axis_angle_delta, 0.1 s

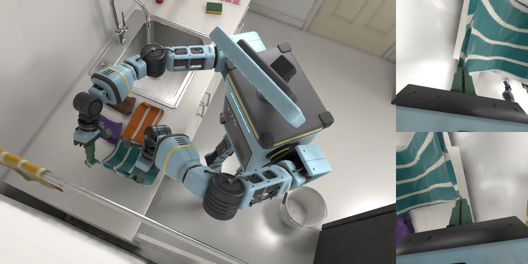R 646 -55 1162, 27 50 -82, 56 61 56, 2. L 497 74 1140, 45 31 -83, -57 -62 -54, 3. Base. Camera 469 400 2173, -21 -38 -90, -94 33 7

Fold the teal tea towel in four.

right position: 1.4 1.3 -2.1; rotation: 0.09 -0.78 -0.63 0.4; gripper: 0.0
left position: 1.2 1.5 -2.1; rotation: 0.51 -0.86 0.00 0.5; gripper: 0.1
base: 0.0 0.0 0.0
